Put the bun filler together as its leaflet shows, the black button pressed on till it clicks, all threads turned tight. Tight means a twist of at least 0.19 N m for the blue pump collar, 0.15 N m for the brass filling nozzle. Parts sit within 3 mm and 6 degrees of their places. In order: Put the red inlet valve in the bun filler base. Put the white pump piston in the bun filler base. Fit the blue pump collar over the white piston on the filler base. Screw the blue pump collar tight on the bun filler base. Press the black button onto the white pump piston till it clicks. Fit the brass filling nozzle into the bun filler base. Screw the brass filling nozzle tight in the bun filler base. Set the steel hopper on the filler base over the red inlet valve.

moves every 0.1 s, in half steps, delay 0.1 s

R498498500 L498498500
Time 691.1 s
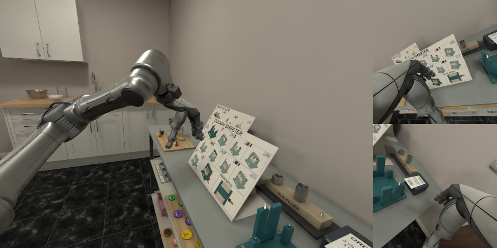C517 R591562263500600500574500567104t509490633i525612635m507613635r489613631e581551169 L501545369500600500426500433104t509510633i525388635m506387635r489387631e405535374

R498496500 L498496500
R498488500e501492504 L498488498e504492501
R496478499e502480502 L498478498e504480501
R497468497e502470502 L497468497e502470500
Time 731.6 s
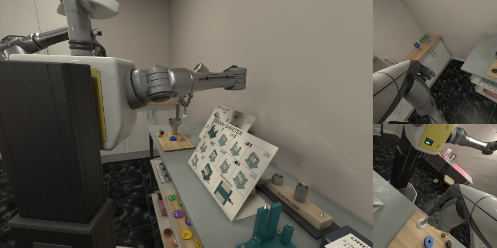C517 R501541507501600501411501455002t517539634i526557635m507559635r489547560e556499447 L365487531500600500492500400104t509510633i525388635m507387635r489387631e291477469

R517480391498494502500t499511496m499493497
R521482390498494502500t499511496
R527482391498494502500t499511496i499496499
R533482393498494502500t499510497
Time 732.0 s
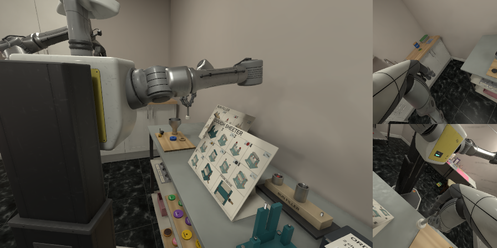C517 R505538483501600501413501451002t517539634i526557635m507559635r489547560e565492428 L365487531500600500492500400104t509510633i525388635m507387635r489387631e291477469

R536482395498494502500t499510497
R542484397t498510496
R546484398498496500500t498511496
R549484401498494500500t498511496
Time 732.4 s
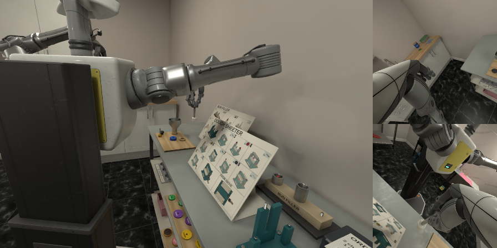C517 R514534462500600501414501449002t517539634i526557635m507558635r489547560e568483404 L365487531500600500492500400104t509510633i525388635m507387635r489387631e291477469

R553482403498494502500t498511497
R557484404498494502500t498510497
R561484405498494500500t498510497e462452405
R564484408498494500500t498511496
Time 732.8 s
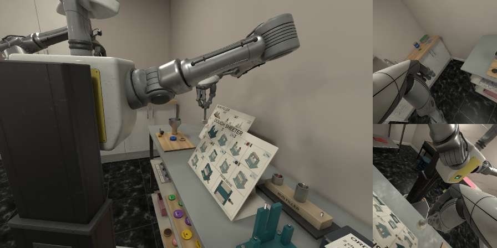C517 R526531441500600501417500445002t517539634i526557635m507558635r489547560e562469380 L365487531500600500492500400104t509510633i525388635m507387635r489387631e291477469

R568484411498494500500t498511497
R569486413498494498500t498511497
R573486416498494498500t498510496
R576486419498494500500t498511496
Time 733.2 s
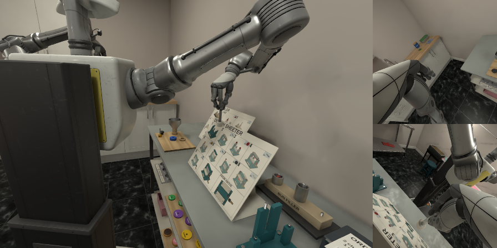C517 R540528423500600501419501441002t517539634i526557635m507558635r489547560e552461361 L365487531500600500492500400104t509510633i525388635m507387635r489387631e291477469

R579488422498494500500t497510496e472492461
R585488425498494498500t497510497e479498468
R588488430498494498500t497510497e484498480
R591490433497494497500t497511497e486486497
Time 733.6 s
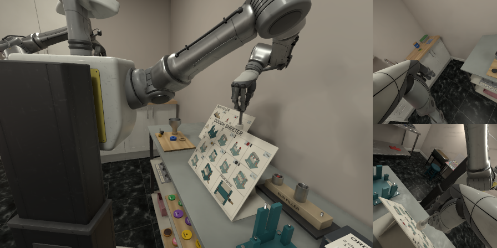C517 R558525407499600501422500438002t517539634i526557635m507558635r489547560e545458351 L365487531500600500492500400104t509510633i525388635m507387635r489387631e291477469

R592490437497494497500t497511497e486466517
R593490441498494498500t497511496e491462531
R597492444498494498500t497511496e501466541
R600500449498494498500t497511496e511476552
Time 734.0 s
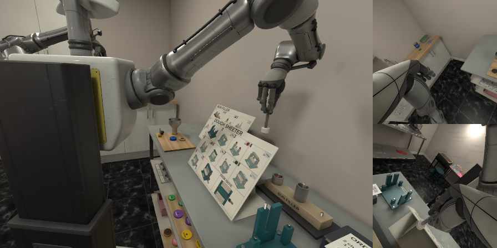C517 R578523394499600501424500435002t517539634i526557635m507558635r489547560e542453352 L365487531500600500492500400104t509510633i525388635m507387635r489387631e291477469

R599514451498494498500t497510496e524498549
R595532452499494496500t496510496
R586552456499494496500t496511497i499497499
R571572461498494498500t496511497
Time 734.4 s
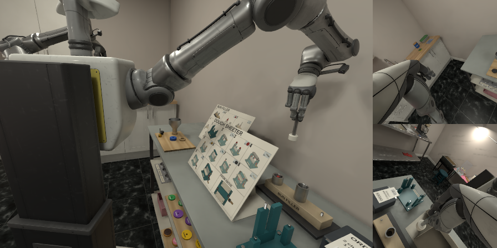C517 R598528385499600501426500432002t517539634i526557635m507558635r489547560e547452361 L365487531500600500492500400104t509510633i525388635m507387635r489387631e291477469

R554588469498494498500t496511497
R540596478499494496500t496510496
R526600485t496510496
R514594491t496510496
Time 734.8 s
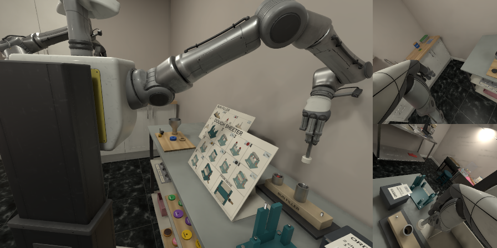C517 R609548379499600501429500430002t517539634i526558635m507558635r489547560e555461368 L365487531500600500492500400104t509510633i525388635m507387635r489387631e291477469

R506580491498498498500t496510496
R501558494t496510497
R498536498t495510497
R498518498t495510497m500493496
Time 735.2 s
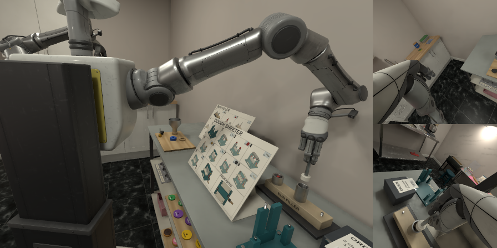C517 R611563378500600500429500429002t517539634i526557635m507558635r489547560e560468373 L365487531500600500492500400104t509510633i525388635m507387635r489387631e291477469

Rt495511496
Rt495511496
Rt496507498i500498499m499495497
Rt496507498
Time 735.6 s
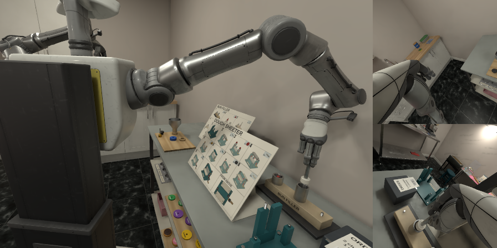C517 R611565378500600500430500429002t517539634i526557635m507558635r489547560e561469374 L365487531500600500492500400104t509510633i525388635m507387635r489387631e291477469

Rt496507498
Rt496508498m500495498
R496498499t496508498
Rt496508498
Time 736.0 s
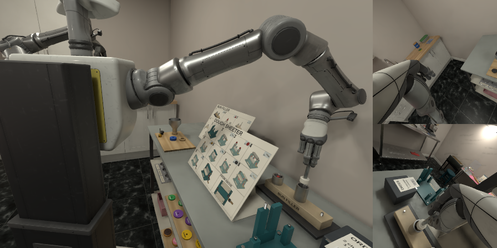C517 R611565378500600500430500429003t517539634i526557635m507558635r489547560e561469374 L365487531500600500492500400104t509510633i525388635m507387635r489387631e291477469

R496496499t496508498
Rt496508497
Rt496508497
R498498498t496508497m499494497
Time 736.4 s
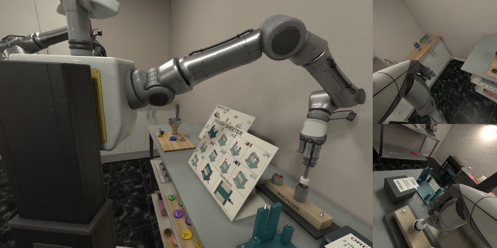C517 R611565379500600500430500429003t517539634i526557635m507559635r489547560e561469374 L365487531500600500492500400104t509510633i525388635m507387635r489387631e291477469

R500500498502500502500t496507498
R500504498501500504500t496507498
R500508498t496507498
R498508498t496508498
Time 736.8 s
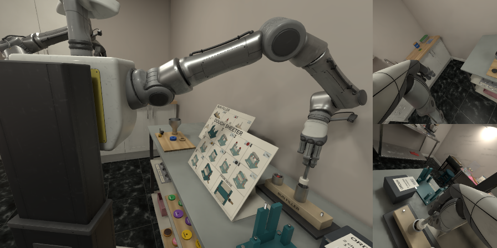C517 R611566379498600500430499429003t517539634i526557635m506558635r489547560e562470375 L365487531500600500492500400104t509510633i525388635m507387635r489387631e291477469

R498508498t496508498
R497508497t496508497
R497508497t496508497
R497508497t496508497
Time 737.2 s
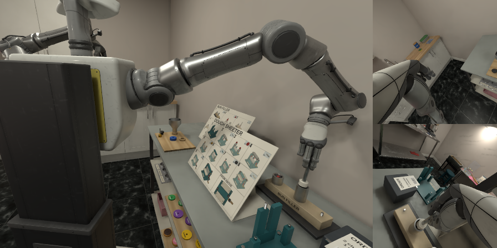C517 R611568379498600500430499429002t517539634i526557635m506558635r489547560e562471376 L365487531500600500492500400104t509510633i525388635m507387635r489387631e291477469

R498510498t496508498
R498510498t496508498
R498508498t496507498
R498496500t496509497
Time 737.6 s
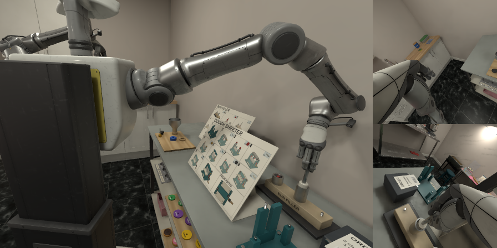C517 R611570378498600500430499429002t517539634i526557635m506558634r489547560e563472376 L365487531500600500492500400104t509510633i525388635m507387635r489387631e291477469

Rt496509497
Rt496509497
Rt496509497
Rt496509497
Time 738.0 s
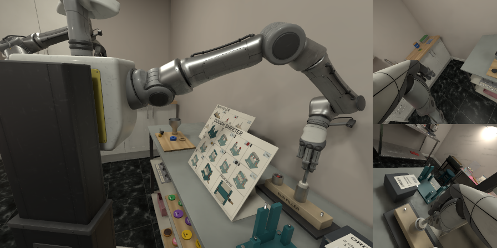C517 R611570379498600500430499429002t517539634i526557635m506558635r489547560e563472376 L365487531500600500492500400104t509510633i525388635m507387635r489387631e291477469

Rt496509497
Rt496511496i499496499m500493497
Rt497514495m500492496
R498500498t496511496m500493497
R498506498t496511496
R498514500t496513496
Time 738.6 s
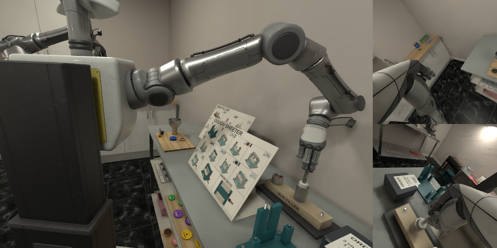C517 R611570379498600500430499429002t517539634i526557635m507558635r489547560e563472377 L365487531500600500492500400104t509510633i525388635m507387635r489387631e291477469

R498524500t497515494i498496498m499492496
R498532500t497516494i498495498m499491496
R500538502t497516494
R500536500t496515495i498493498
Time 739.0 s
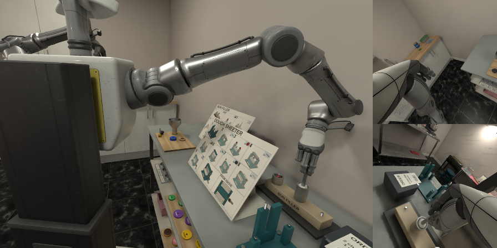C517 R611575379498600500430499429001t517540633i526558635m506558635r489547560e564474378 L365487531500600500492500400104t509510633i525388635m507387635r489387631e291477469

R498528498t496515494m500491495
R495524497t496515494
R494522499t496515494
R498522500t496515494
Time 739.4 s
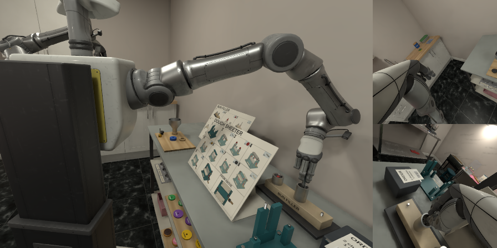C517 R611582379498600500430499429001t517540633i526557635m507558635r489547560e566477381 L365487531500600500492500400104t509510633i525388635m507387635r489387631e291477469

R500516500t496515494
R498510498t496516494
Rt495516495i499494498
R498508500t495516495
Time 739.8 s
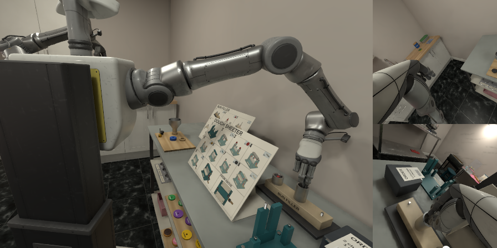C517 R611584379498600500429499429001t517539633i525557635m507557634r489547560e567479382 L365487531500600500492500400104t509510633i525388635m507387635r489387631e291477469

Rt495516495i499495498
Rt495516494m499492496
Rt497508497i499498499m500496498
R498506500t500499500i500499500m501500500
R498502500i500501500m500501500
Rt500499500
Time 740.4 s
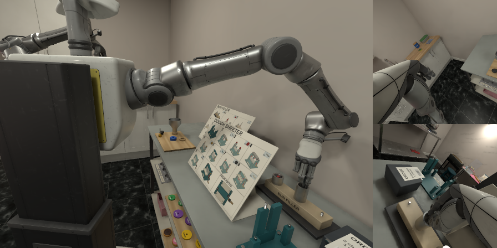C517 R611584379498600500429499429002t517539633i526557635m507557634r489547560e567480382 L365487531500600500492500400104t509510633i525388635m507387635r489387631e291477469

R498494500m500501500
R497480497t500499500i500501500m500502500
R497454497t499495500i500505500m500506500
R496424499t499491500i500514500m500512501r500498505
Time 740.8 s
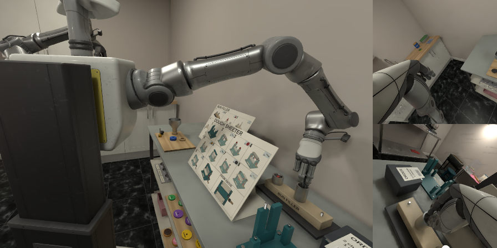C517 R611583379498600500430499429005t516537634i527559636m507559634r489547560e566478381 L365487531500600500492500400104t509510633i525388635m507387635r489387631e291477469

R493402505t498489500i499516499m500514501r500497507
R484396515500502498500t498489500i499514500m500513501r500497507
R475400529t498489500i499511500m500511500r500499506e473458465
R465408543498504500500t498489500i500510500m500511500e474466469
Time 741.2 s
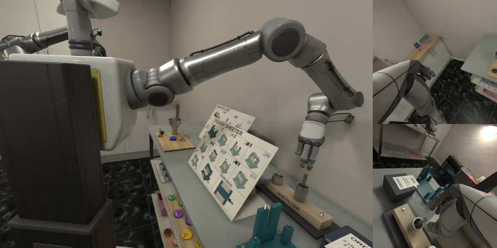C517 R610565381499600500429500429032t515526634i526574635m507574635r489544567e561468375 L365487531500600500492500400104t509510633i525388635m507387635r489387631e291477469

R456422560500504500500t498488500i500511500m500511500
R447438570500504500500t498490500i500509500m500509500r500500501
R441450579t499495500r500500501
R438462582500504502500t500499500
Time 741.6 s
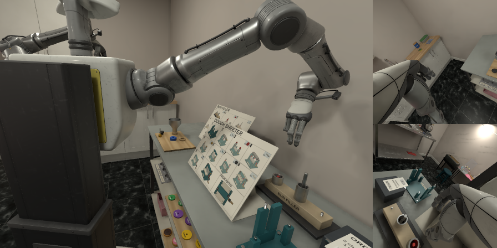C517 R601548393501600500428501431058t512512634i526587635m507587635r489543571e556461369 L365487531500600500492500400104t509510633i525388635m507387635r489387631e291477469

R436474584502504502500t500501500
R433480587502504502500
R433484587502504502500
R431488587502504502500
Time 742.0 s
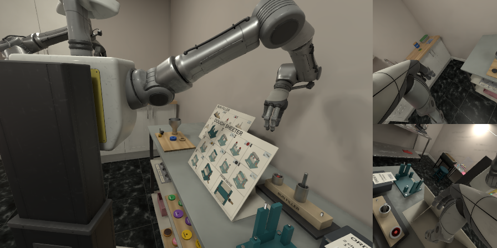C517 R588541411501600500426500433061t512512634i525589635m507589635r489543571e556461370 L365487531500600500492500400104t509510633i525388635m507387635r489387631e291477469

R430494589502504502500
R430496589502504502500
R429498586502504502500
R429500586502504500500
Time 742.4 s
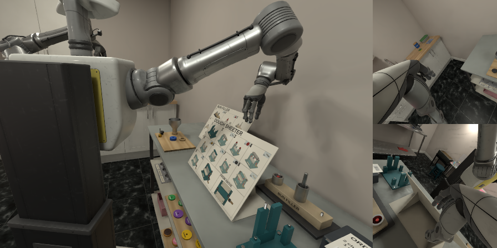C517 R574540430501600500424500435061t512512634i525589635m507589635r489543571e559465376 L365487531500600500492500400104t509510633i525388635m507387635r489387631e291477469

R427502586502504500500
R427504586502504502500
R427508586502504502500
R427510586502504502500
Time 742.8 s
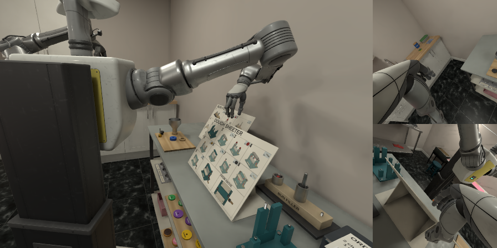C517 R559540448501600500423500437061t512512634i525589635m507589635r489543571e565474386 L365487531500600500492500400104t509510633i525388635m507387635r489387631e291477469

R427510586502504502500
R427512584502504500500e511554587
R428514582502504500500e504550591
R426516582e497550592
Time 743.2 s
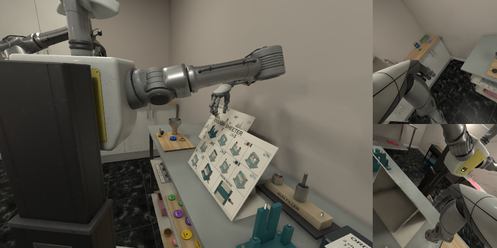C517 R544543466500600500421500439061t512512634i525589635m507589635r489543571e569486402 L365487531500600500492500400104t509510633i525388635m507387635r489387631e291477469

R426520582502504502500e491550594
R428520582502504500500
R428522580502504500500
R427524578502504500500
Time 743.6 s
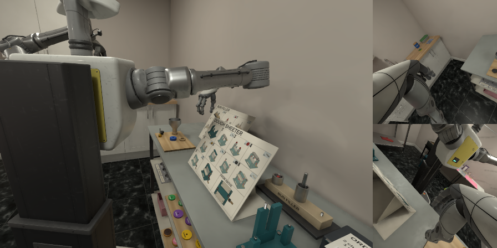C517 R529547484500600499419500441061t512512634i525589635m507589635r489543571e567495422 L365487531500600500492500400104t509510633i525388635m507387635r489387631e291477469

R427526578
R429530578502504500500
R429534576
R430536574502504500500
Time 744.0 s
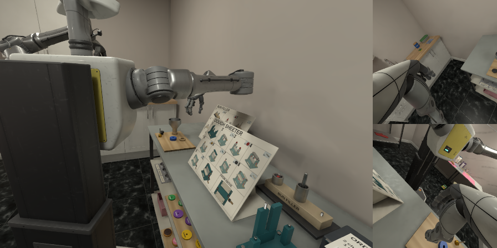C517 R514553502500600499418500443061t512512634i525589635m507589635r489543571e560504441 L365487531500600500492500400104t509510633i525388635m507387635r489387631e291477469

R430538574
R430542572502504500500
R431548568
R433554567502504498500
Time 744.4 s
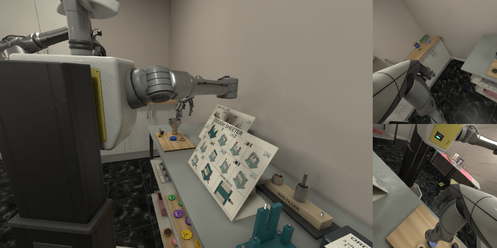C517 R499561518500600499416499445061t512512634i525589635m507589635r489543571e549511458 L365487531500600500492500400104t509510633i525388635m507387635r489387631e291477469

R439562562502504498500
R444572557
R452582548502504500500
R465590537
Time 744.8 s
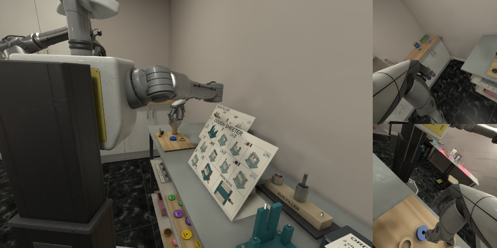C517 R486574532500600499415499447061t512512634i525589635m507589635r489543571e534519471 L365487531500600500492500400104t509510633i525388635m507387635r489387631e291477469

R476588525
R487578511504502499500
R495560503
R500538498502502500500
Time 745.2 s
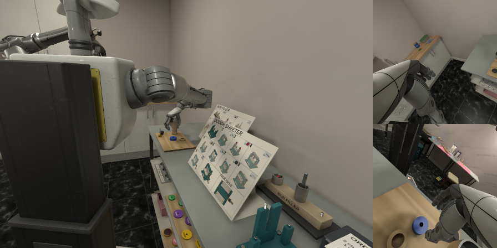C517 R480593539500600499414500449061t512512634i525589635m507589635r489543571e523529476 L364487531500600500492500400104t509510633i525388635m507387635r489387631e291477469

R501520496
hold
hold
hold
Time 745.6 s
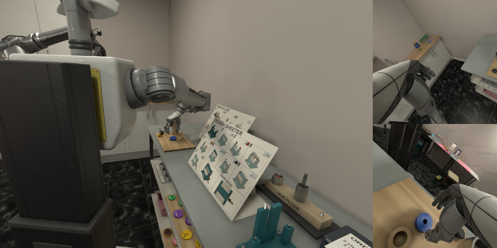C517 R480598539500600500414500449061t512512634i525589635m507589635r489543571e522532476 L365487531500600500492500400104t509510633i525388635m507387635r489387631e291477468

hold
hold
R503498497
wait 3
R501510496
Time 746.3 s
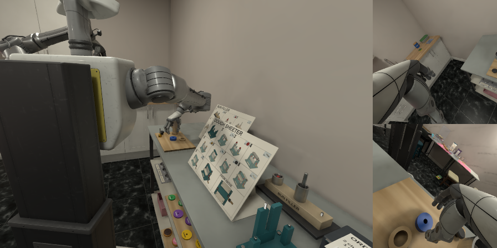C517 R480598539500600500414500449061t512512634i525589635m507589635r489543571e522532475 L365487531500600500492500400104t509510633i525388635m507387635r489387631e291477469

R501522496
R501530496
R501532496
R499534496
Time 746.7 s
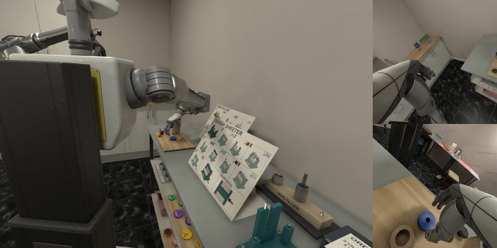C517 R481603539500600500414500449061t512512634i525589635m507589635r489543571e521534475 L365487531500600500492500400104t509510633i525388635m507387635r489387631e291477469

R499530496
R500522498
R500514498
hold
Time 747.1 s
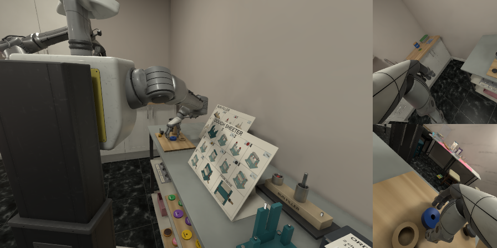C517 R481609538500600500414500449061t512512634i525589635m507589635r489543571e518537476 L365487531500600500492500400104t509510633i525388635m507387635r489387631e291477469

hold
hold
Rt501504500i500496500m500497500
Rt501505500i500495500m500495500
